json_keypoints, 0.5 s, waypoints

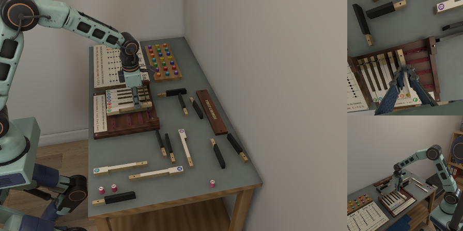R 498 178 78, 3 8 -100, 2 -100 -8, 11. Base. Camera 458 -790 839, 15 74 -66, 98 -21 -1
{"arm": {"points": [494.5, 168.5, 197.4, 497.7, 193.7, 79.1, 498.4, 162.5, 76.6]}, "base": [0.0, 0.0, 0.000]}

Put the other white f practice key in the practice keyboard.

{"arm": {"points": [494.3, 168.7, 185.7, 497.7, 188.2, 66.9, 498.1, 168.2, 65.4]}, "base": [0.0, 0.1, 0.000]}
